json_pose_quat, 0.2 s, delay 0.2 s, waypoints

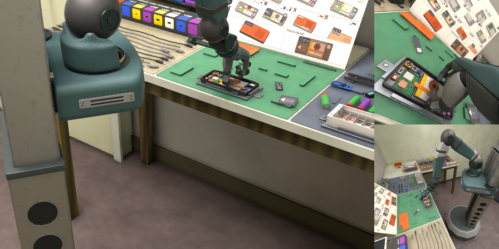R 486 246 16, 3 1 -100, 88 47 3, 18, tips 17 24 107, 17 69 108, 6 44 67. Base. Camera -100 -1131 767, 26 82 -51, 95 -30 0
{"arm": {"position": [0.486, 0.246, 0.016], "rotation": [0.009, 0.512, 0.859, 0.013], "gripper": 0.018, "thumb": [0.017, 0.024, 0.107], "index": [0.017, 0.069, 0.108], "middle": [0.006, 0.044, 0.067]}, "base": [0.000, 0.000, 0.000]}

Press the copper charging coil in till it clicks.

{"arm": {"position": [0.487, 0.246, 0.021], "rotation": [0.008, 0.511, 0.859, 0.013], "thumb": [0.017, 0.023, 0.108], "middle": [0.006, 0.043, 0.073]}}
